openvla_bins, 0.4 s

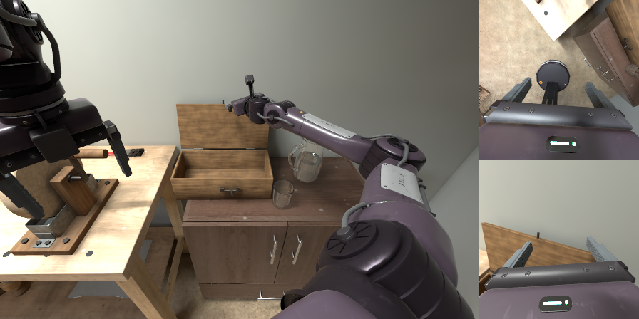R 6 -237 812, -27 -41 87, 93 -35 13, 110. L -236 41 314, 0 79 61, 70 -44 56, 110. Camera 665, 0 -79 -62

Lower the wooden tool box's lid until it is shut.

94 134 130 133 144 175 255 128 128 128 128 128 128 255
